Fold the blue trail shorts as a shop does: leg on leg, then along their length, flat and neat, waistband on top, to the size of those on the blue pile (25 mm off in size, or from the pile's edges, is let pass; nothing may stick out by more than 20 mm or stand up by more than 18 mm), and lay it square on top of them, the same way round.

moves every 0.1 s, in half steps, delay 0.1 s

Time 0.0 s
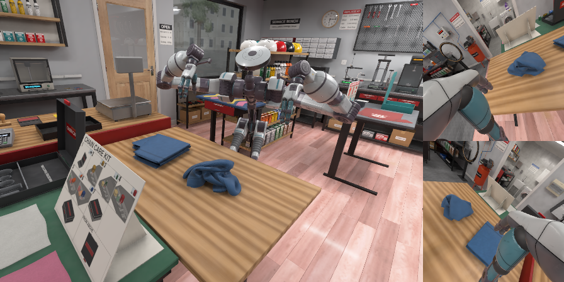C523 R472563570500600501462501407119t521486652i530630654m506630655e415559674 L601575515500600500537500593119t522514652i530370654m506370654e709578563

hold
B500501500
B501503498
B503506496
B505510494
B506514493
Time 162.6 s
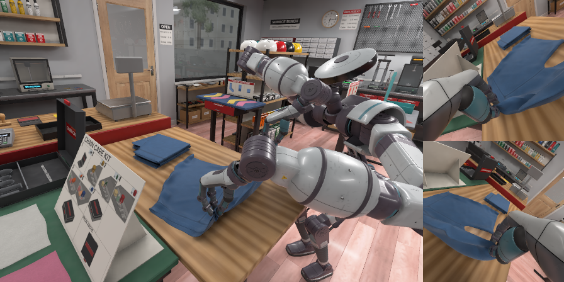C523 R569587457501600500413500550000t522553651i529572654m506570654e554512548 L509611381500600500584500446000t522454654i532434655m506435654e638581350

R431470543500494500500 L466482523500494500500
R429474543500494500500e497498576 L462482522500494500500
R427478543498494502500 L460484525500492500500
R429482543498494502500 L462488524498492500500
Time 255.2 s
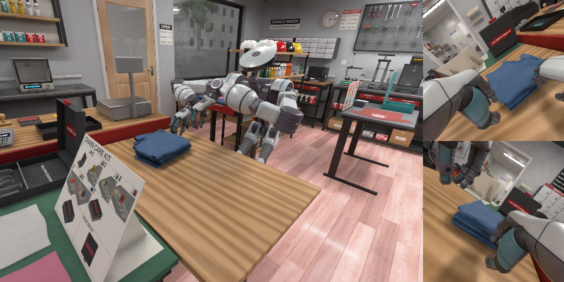C523 R453629577481594472447466422038t522529653i530587655m506587655e433578721 L487603548493599493569510571025t521465653i530420655m506419654e601577505

hold
R500498502t500499500i500502500m500502500 Lt500502500i500498500m500498500
R499496504t500495500i500505500m500506500 L502498502t500505500i500494500m500495500
R499492506t500492500i500508500m500509500 L506496501498500500500t500509500i499491500m500492500
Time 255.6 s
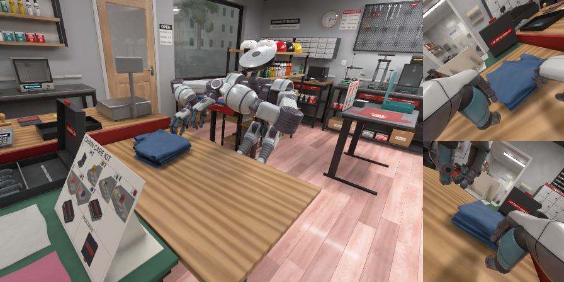C523 R453629577481594472447466422039t522528653i530588655m506588655e433578721 L487604548493599493569510571027t521466653i530419655m506418654e601577505

R500490508502500500500t500489500i500510500m500510500 L508496498t500510500i499490500m500490500
R498488513502498500500t500489500i500511500m500510500 L510496498t500511500i500489500m500489500
R497486515t500489500i500511500m500511500 L512496500500502502500t500511500i500489500m500489500
R495482517502498500500t500489500i500511500m500511500 L516494501498502502500t500512500i500489500m500489500
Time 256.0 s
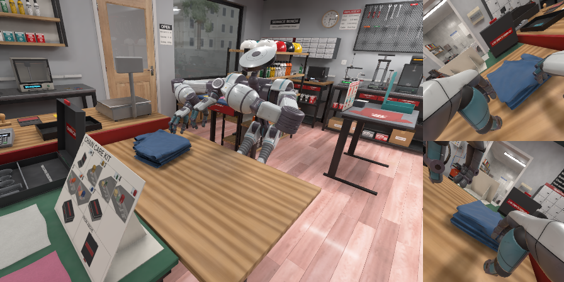C523 R453626580481594472448467422064t522516653i530600655m506600655e434577724 L489603548493599492569511571052t521478653i530406655m506405654e602577504

R496478519t500488500i500511500m500511500 L518492500t500512500i500489500m500489500
R494478520502498498500t500488500i500511500m500511500 L518492500498502500500t500511500i500489500m500489500
R492478520502498498500t500489500i500511500m500511500 L516492501t500511500i500489500m500489500
R489478518t500489500i500511500m500511500 L516492501498502502500t500511500i500489500m500489500
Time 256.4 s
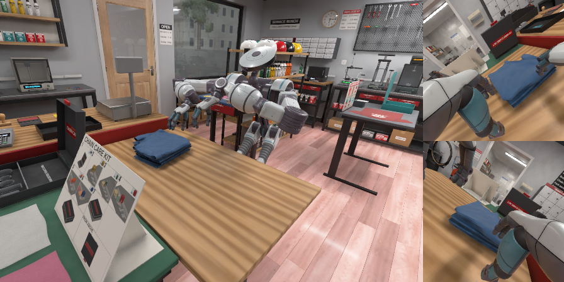C523 R451622584482595473449468420093t521501653i530615655m506615655e436575729 L493601548491599491570513570080t521492653i530391655m506391654e605576503

R491478518502498500500t500490499i500507500m500511499 L516494501t500511500i500490500m500489500e523492493
R489478517504498497500t500490499i500509499m500510500 L518496500500502500500t500511500i500490500m500490500
R489476517 L516494501498502500500t500511499i500491500m500490500
R487476515502498500500m500503500 L515494501498502502500t500509498m500491500
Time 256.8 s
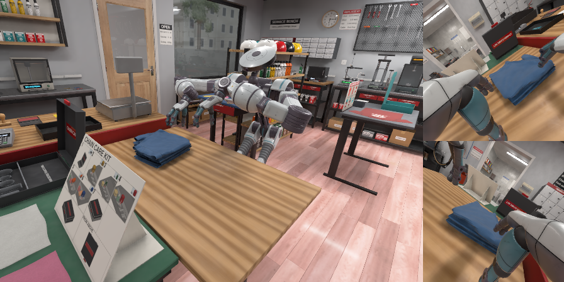C523 R449617587484595474449470419119t521489652i530628654m506629655e438573734 L496600548490599490571514569110t521507654i530377655m506377654e609575503

R487478515504496499500 L515494501i500495499
R487478515 L517496503498502500500
R485478515504498497500 L517496503498502500500
R485476515504498497500 L515496501t501500500
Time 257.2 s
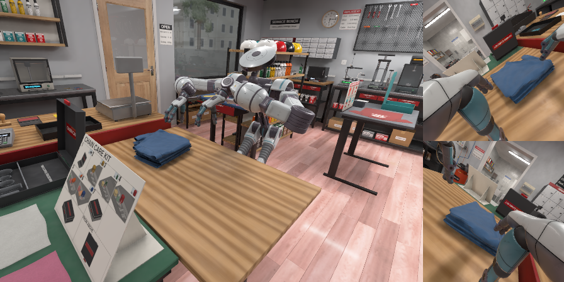C523 R447612591485596476451472418119t521486652i530629654m506630655e440571739 L500599549489599489572516568119t521514652i530371654m506370654e613575502

R484476513504498497500 L515496501498500502500
R482478514504498499500 L515496503498502502500
R481480516504498499500 L515494503
R483478516502498498500 L515494501498500502500
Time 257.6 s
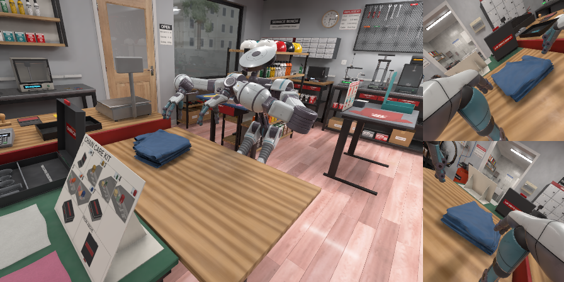C523 R443607594487597479452475416119t521486652i530629654m506630654e442570742 L503598549487598488572518567119t522514652i530371654m506370654e616575502

R482478514502498498500 L513496503498500502500
R480478512504498497500 L513498503498502500500
R480480510504498499500 L511496502498502500500
R482484510504498499500 L511496502
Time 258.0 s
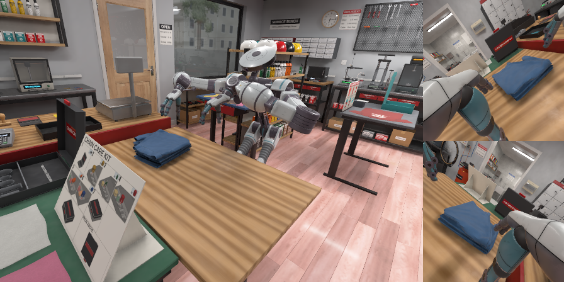C523 R439602597489597480453477415119t521486652i530629654m506630654e444569745 L506597550486598487573519566119t522514652i530371654m506370654e618575501

R483484508 L509498502
R487486507502498500500 L507500503
R491490504 L506500501498500502500
R493494504
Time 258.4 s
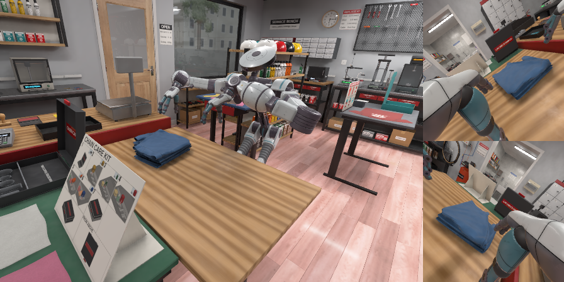C523 R436599599489598482454479414119t521486652i530629654m506630654e444569746 L507596550485598486572520566119t522514652i530371654m506370654e620575501

R496496501500500498500 L502500502
R498498500
hold
hold
